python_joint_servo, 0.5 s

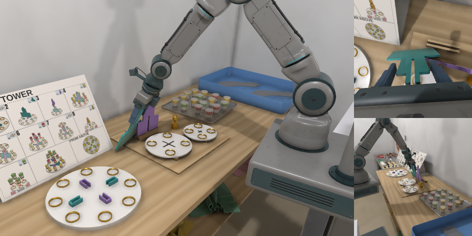R joints -7 37 5 108 -21 11 22, 629 103 137, 40 6 -92, 13 -99 0, 75. Torso joints 580. Camera 30 962 630, 41 -81 -43, -88 -47 6
arm.servo_j([-0.114, 0.652, 0.092, 1.892, -0.370, 0.197, 0.390])
arm.gripper.move(0.075)
torso.move(0.580)

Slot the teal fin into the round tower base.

arm.servo_j([-0.106, 0.608, 0.114, 1.880, -0.356, 0.264, 0.385])
arm.gripper.move(0.056)
